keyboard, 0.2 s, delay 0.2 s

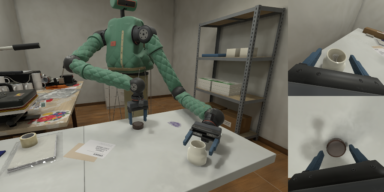R -40 365 789, 0 100 0, -88 0 -48, 81. L 202 342 497, -62 25 -74, -77 0 64, 89. Camera 1134, 0 26 96, 100 2 0

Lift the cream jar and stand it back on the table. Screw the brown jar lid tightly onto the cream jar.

R> f3 L> f4 w1 x3
